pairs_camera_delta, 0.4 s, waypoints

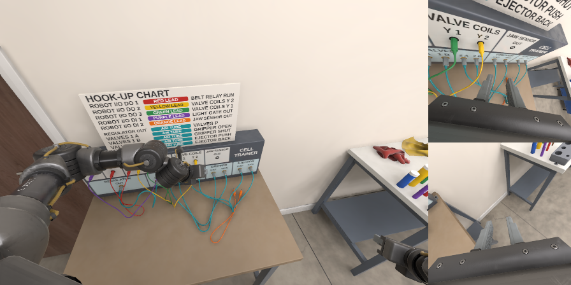R 506 294 507, 29 16 94, 91 27 -32, 30. L -55 124 720, 36 15 92, 93 -14 -34, 30. Base. Head 16 40. Camera 1626, 0 -77 -64

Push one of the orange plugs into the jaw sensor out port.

R: position x=+1 y=+0 z=+1 rotation rx=+0.0 ry=+0.0 rz=+0.0 | L: position x=+122 y=-7 z=+27 rotation rx=-0.7 ry=-8.9 rz=-0.9 | base forward=+0 left=+0 turn_left=+0.0 | head pan=-0.1 tilt=+0.0
